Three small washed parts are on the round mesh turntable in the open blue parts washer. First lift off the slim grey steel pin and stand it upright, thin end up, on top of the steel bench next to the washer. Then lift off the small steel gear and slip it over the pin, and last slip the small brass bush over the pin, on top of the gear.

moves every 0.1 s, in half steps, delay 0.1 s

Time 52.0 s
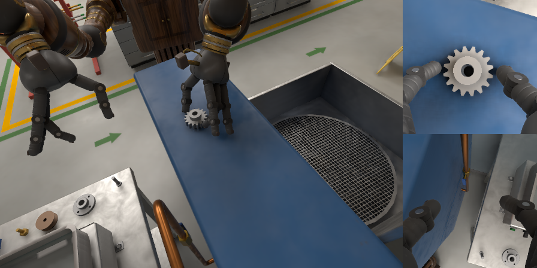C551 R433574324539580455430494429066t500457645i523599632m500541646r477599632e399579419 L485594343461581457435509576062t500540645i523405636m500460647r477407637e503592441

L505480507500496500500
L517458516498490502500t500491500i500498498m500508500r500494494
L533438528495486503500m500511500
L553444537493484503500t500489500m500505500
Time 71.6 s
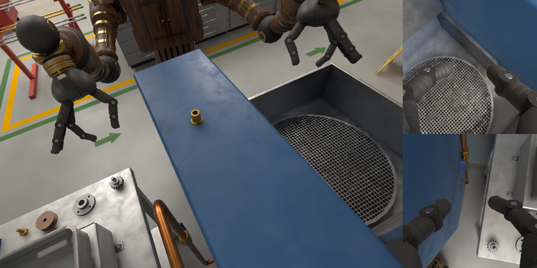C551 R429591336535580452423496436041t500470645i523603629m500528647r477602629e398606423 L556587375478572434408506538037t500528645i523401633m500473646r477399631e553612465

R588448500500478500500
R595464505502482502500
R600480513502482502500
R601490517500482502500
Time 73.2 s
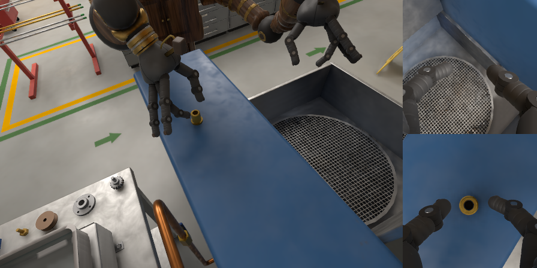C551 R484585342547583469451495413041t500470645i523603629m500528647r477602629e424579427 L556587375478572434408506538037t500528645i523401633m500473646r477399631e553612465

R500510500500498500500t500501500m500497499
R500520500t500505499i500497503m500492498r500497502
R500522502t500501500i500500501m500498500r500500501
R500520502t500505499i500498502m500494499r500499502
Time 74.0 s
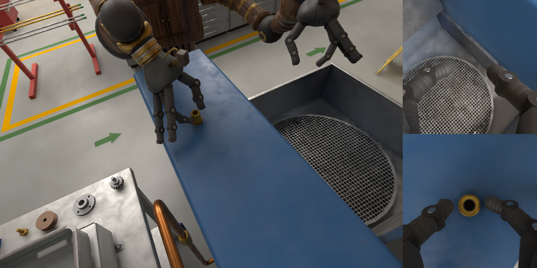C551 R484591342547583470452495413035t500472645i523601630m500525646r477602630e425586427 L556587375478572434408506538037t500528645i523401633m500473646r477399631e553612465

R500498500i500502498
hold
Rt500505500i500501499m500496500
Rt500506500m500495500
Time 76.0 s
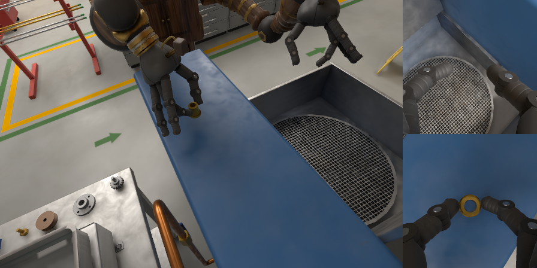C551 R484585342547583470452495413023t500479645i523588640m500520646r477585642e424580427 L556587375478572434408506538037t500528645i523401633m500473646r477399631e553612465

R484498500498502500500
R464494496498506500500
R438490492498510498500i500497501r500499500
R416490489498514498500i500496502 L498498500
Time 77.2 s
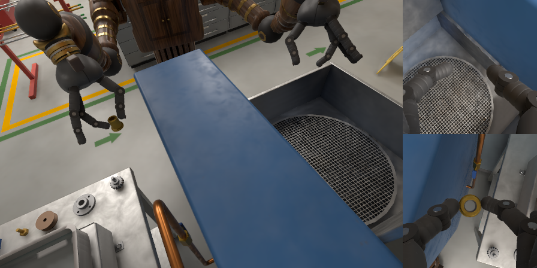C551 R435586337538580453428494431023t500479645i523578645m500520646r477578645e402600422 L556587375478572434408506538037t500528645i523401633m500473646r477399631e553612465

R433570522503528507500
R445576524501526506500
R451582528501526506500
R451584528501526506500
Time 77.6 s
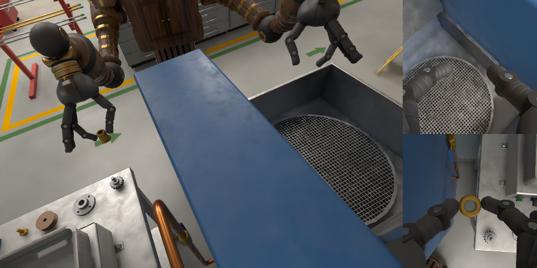C551 R419605342522581446414491450023t500479645i523578645m500520646r477578645e395622429 L557587375478572434408506538037t500528645i523401633m500473646r477399631e553612465

R449584527501524506500
R449584525501524506500
R451584526501522506500
R453584526501522506500
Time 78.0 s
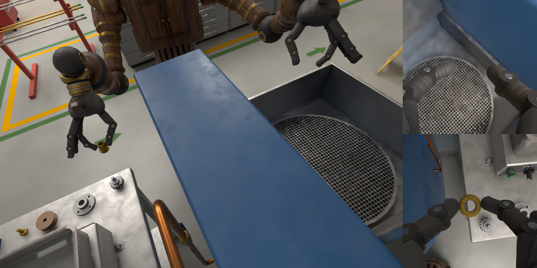C551 R408621347510582444407487465023t500479645i523578645m500520646r477578645e392634437 L556587375478572434408506538037t500528645i523401633m500473646r477399631e553612465

R454584522501524506500
R452586520501526506500
R455588518501526506500
R455588516501528506500
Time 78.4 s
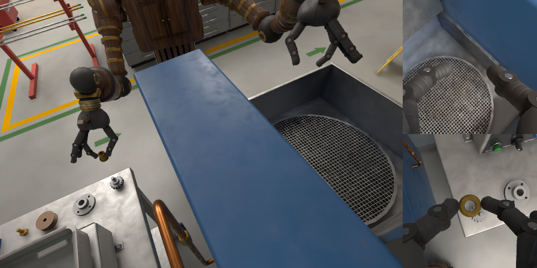C551 R397641352496582443403483483023t500479645i523578645m500520646r477578645e387647448 L556587375478572434408506538037t500528645i523401633m500473646r477399631e553612465

R456590513501528506500
R460590511501526506500
R469582509501520504500
R480572506500514502500
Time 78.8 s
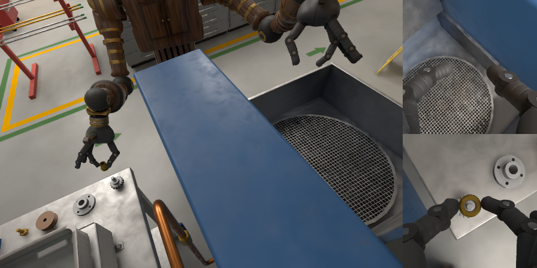C551 R388661355481582446402479503023t500479645i523578645m500520646r477578645e385655458 L556587375478572434408506538037t500528645i523401633m500473646r477399631e553612465

R487566503500508502500
R493562503
R498548502
R500536502
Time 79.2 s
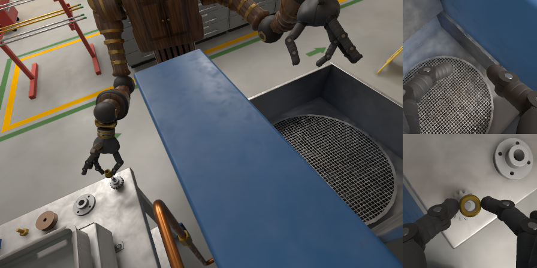C551 R385677355477582447403478507023t500479645i523578645m500520646r477578645e383659465 L556587375478572434408506538037t500528645i523401633m500473646r477399631e553612465

R502518502
R502504502
hold
hold
R500502500
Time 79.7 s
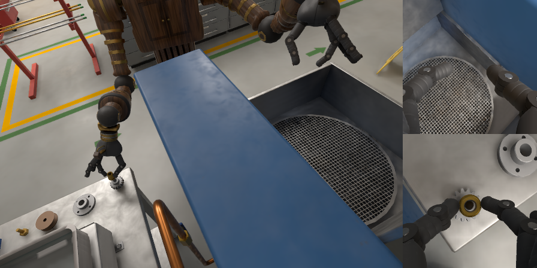C551 R385679355477582447403478507023t500479645i523578645m500520646r477578645e384659466 L556587375478572434408506538037t500528645i523401633m500473646r477399631e553612465

R500506498
hold
hold
R500500502
hold
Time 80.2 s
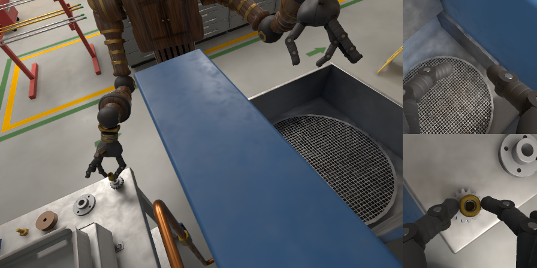C551 R386680355478582447403478507023t500479645i523578645m500520646r477578645e384659466 L556587375478572434408506538037t500528645i523401633m500473646r477399631e553612465

R498500502
hold
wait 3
R500500502
R498502502499500494500
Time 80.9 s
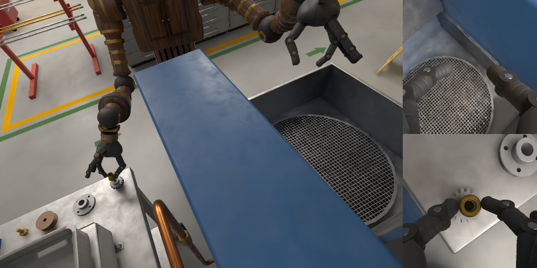C551 R385681355478582447403478507023t500479645i523578645m500520646r477578645e383659466 L556587375478572434408506538037t500528645i523401633m500473646r477399631e553612465

R496500501499500487500
R494498501499500487500
R496498501499500487500
R496500501499500485500
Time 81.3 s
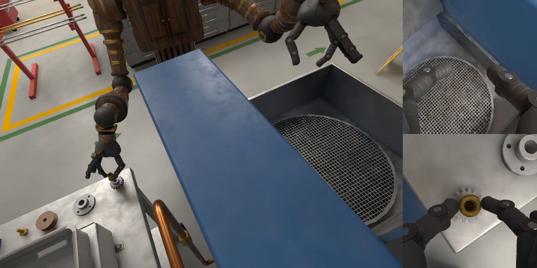C551 R385681355483583447401485507023t500479645i523578645m500520646r477578645e380659466 L556587375478572434408506538037t500528645i523401633m500473646r477399631e553612465

R496500501499500487500
hold
hold
hold
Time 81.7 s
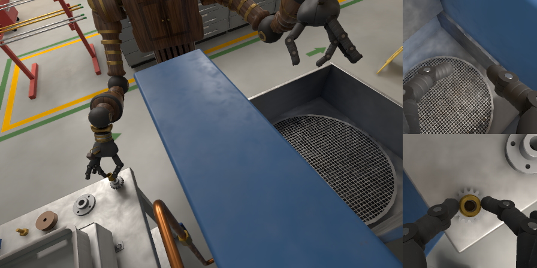C551 R384681355490584446401493508023t500479645i523578645m500520646r477578645e375659467 L556587375478572434408506538037t500528645i523401633m500473646r477399631e553612465

R500504500
R500510500
R500518502
R500522502
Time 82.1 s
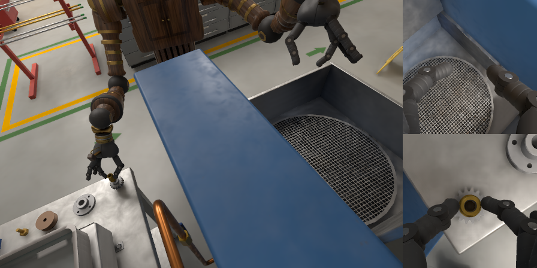C551 R384683355490584446401493508023t500479645i523578645m500520646r477578645e375659467 L556587375478572434408506538037t500528645i523401633m500473646r477399631e553612465

R500518500
R500514500
hold
hold
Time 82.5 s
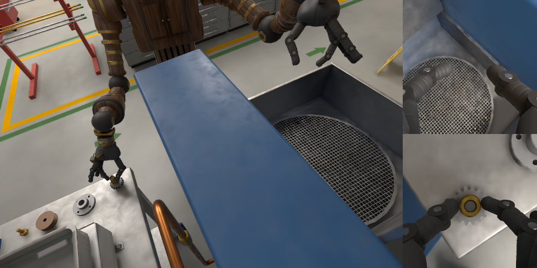C551 R384687355490584446401493508023t500479645i523578645m500520646r477578645e375660468 L556587375478572434408506538037t500528645i523401633m500473646r477399631e553612465

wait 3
Rt500504499m500492498
Rt500499500m500499500
Rt500498500m500501500
Rt500497500m500503500
Rt500497500m500504500
Rt500495500i500507496m500505500r500507496
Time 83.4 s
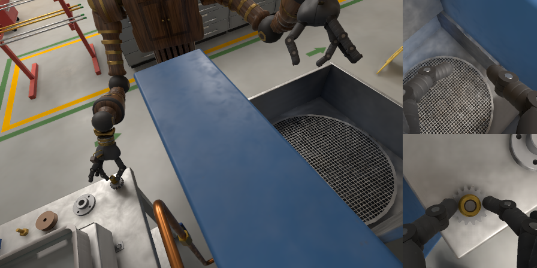C551 R384687355490584446401493508028t500476645i523578645m500522647r477578645e375660468 L556587375478572434408506538037t500528645i523401633m500473646r477399631e553612465

Ri500514492r500514492
Ri500516491r500517490
Ri500515490r500513491
Ri500511492r500511491
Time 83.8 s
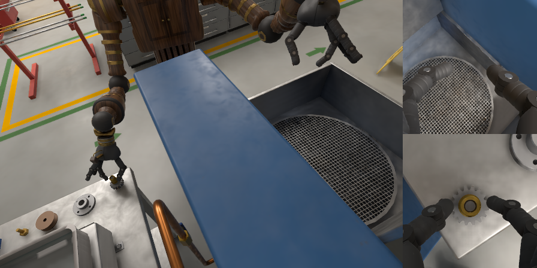C551 R384687355490584446401493508036t500472645i523593637m500526647r477592637e375660468 L556587375478572434408506538037t500528645i523401633m500473646r477399631e553612465

R500490502i500505496r500508494
R500472500500500498500i500504497r500506495
R501446506t500492500i500504496m500508500
R502422519502500500500t500488500i500503497m500511500r500501499
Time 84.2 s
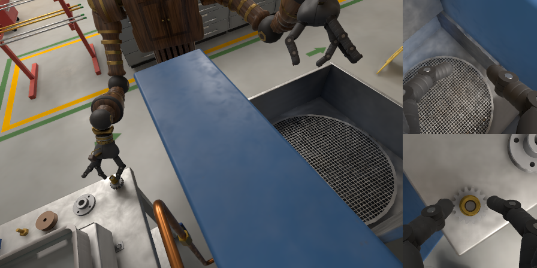C551 R384682355490584446400494508037t500472645i523600632m500527647r477601630e375659468 L556587375478572434408506538037t500528645i523401633m500473646r477399631e553612465

R507412534504500499500i500504497
R510416547504500499500
R507432549i500503497
R506452536502500500500i500501499
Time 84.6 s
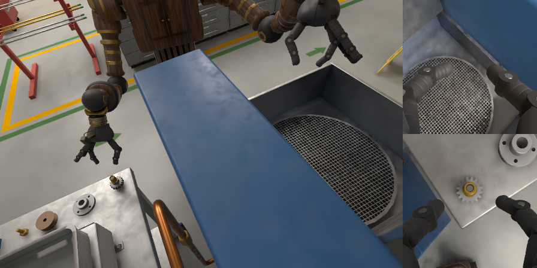C551 R386664364491585448400494507058t500461645i523602630m500537647r477602629e374658466 L556587375478572434408506538037t500528645i523401633m500473646r477399631e553612465

R503472521m500501500
hold
hold
hold
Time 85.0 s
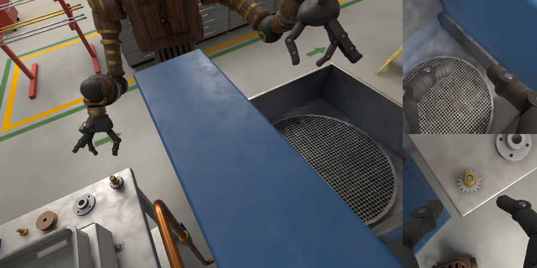C551 R386659368491585448400494507059t500460645i523603629m500538647r477602629e374659466 L556587375478572434408506538037t500528645i523401633m500473646r477399631e553612465

hold
hold
hold
hold
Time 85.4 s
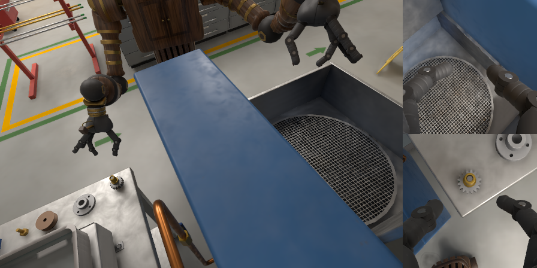C551 R386659368491585449400494507060t500460645i523603629m500538647r477602629e374658466 L556587375478572434408506538037t500528645i523401633m500473646r477399631e553612465

hold
hold
hold
hold
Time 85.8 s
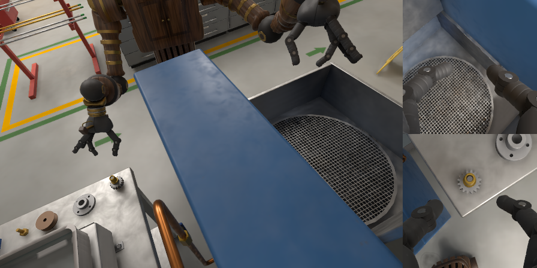C551 R386659367491585449400494507060t500460645i523603629m500538647r477602629e374658466 L556587375478572434408506538037t500528645i523401633m500473646r477399631e553612465

done
